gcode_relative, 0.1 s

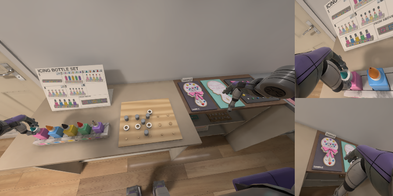R 332 -450 1062, 0 0 -100, 88 -48 0, 96, tips 15 -12 123, 21 106 124, 4 106 125, -13 107 122. L 386 534 944, -1 0 -100, -92 -39 0, 27, tips 16 -24 124, 24 -66 125, 7 -65 125, -10 -42 56. Base. Camera 84 -12 1430, 65 -10 -75, -15 -99 0

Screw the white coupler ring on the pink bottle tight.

T2 G91 G1 X1.0 Y0.3 Z0.1 A0.0 B0.2 C-4.9 S12.0
